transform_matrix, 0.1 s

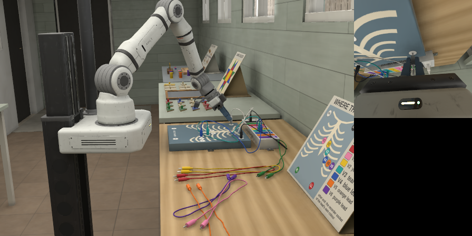R 512 383 869, 61 -8 -79, 14 99 1, 10. Base. Camera 410 -1461 1312, -8 97 -23, 100 7 -3
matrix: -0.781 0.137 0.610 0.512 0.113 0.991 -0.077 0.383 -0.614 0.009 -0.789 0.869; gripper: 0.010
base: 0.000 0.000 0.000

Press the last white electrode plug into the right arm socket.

matrix: -0.782 0.136 0.608 0.512 0.112 0.991 -0.078 0.383 -0.613 0.007 -0.790 0.863; gripper: 0.000
